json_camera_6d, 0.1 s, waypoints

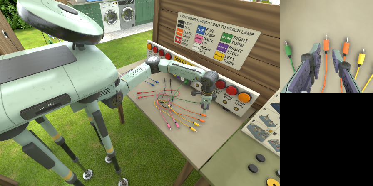R 416 101 863, 22 71 67, -40 69 -61, 24. Base. Camera 1559, -1 -73 -68
{"arm": {"position": [0.416, 0.101, 0.863], "rotation": [0.891, 0.131, -0.435, -0.397, 0.688, -0.607], "gripper": 0.024}, "base": [0.000, 0.000, 0.000]}

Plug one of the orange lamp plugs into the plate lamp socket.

{"arm": {"position": [0.416, 0.117, 0.882], "rotation": [0.894, 0.132, -0.428, -0.394, 0.687, -0.611], "gripper": 0.024}, "base": [0.000, 0.000, 0.000]}
